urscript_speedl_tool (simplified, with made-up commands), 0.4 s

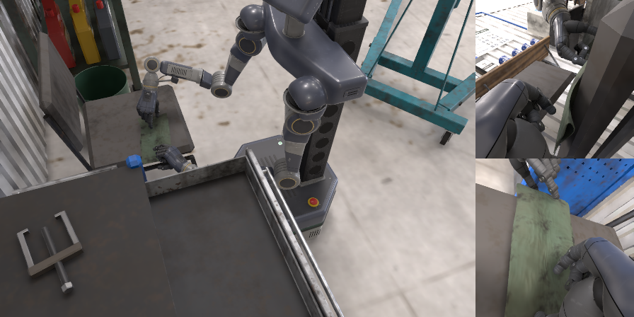R -353 1168 1166, 0 100 0, -22 0 -98, 35, tips 16 12 124, 15 82 125, 6 43 74, -10 40 66, -22 39 59. L -311 1181 970, -87 45 22, 23 74 -63, 40, tips 15 -9 125, 15 -84 125, 6 -44 74, -10 -40 66, -22 -39 59. Camera 1664, 0 77 63, 100 0 0

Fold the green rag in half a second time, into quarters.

right: speedl(in_tool([0.001, 0.001, 0.001, 0.01, -0.01, 0.00]), a=5)
right: rq_move(161)
right: set_thumb([0.000, 0.000, 0.000])
right: set_index([0.000, 0.000, 0.000])
right: set_middle([0.000, 0.000, 0.000])
right: set_ring([0.000, 0.000, 0.000])
right: set_little([0.000, 0.000, 0.000])
left: speedl(in_tool([-0.036, 0.004, 0.030, 0.00, 0.00, 0.00]), a=5)
left: rq_move(148)
left: set_thumb([0.000, 0.000, 0.000])
left: set_index([0.000, 0.000, 0.000])
left: set_middle([0.000, 0.000, 0.000])
left: set_ring([0.000, 0.000, 0.000])
left: set_little([0.000, 0.000, 0.000])
